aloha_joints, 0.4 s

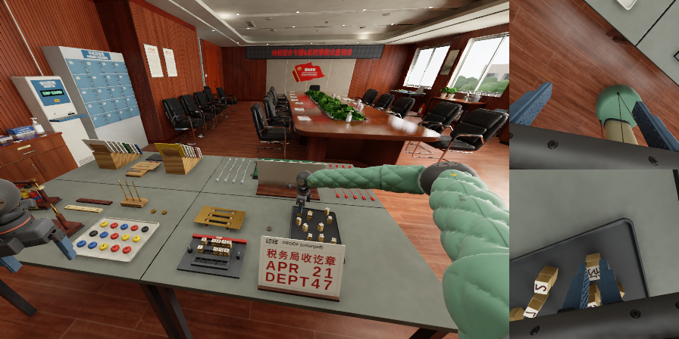R joints 86 57 -111 85 -90 65 -24, 820 -496 44, 0 0 -100, 79 -61 0, 15. L joints 104 79 -105 125 -88 87 -134, 594 431 293, 0 0 -100, 0 -100 0, 110. Torso joints 749. Camera 150 -25 735, 84 -25 -48, -28 -96 0
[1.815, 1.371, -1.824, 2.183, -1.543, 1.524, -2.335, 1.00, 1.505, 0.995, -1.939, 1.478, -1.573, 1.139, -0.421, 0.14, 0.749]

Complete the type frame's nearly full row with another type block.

[1.816, 1.372, -1.824, 2.184, -1.543, 1.524, -2.335, 1.00, 1.539, 1.015, -1.923, 1.507, -1.568, 1.183, -0.416, 0.00, 0.749]
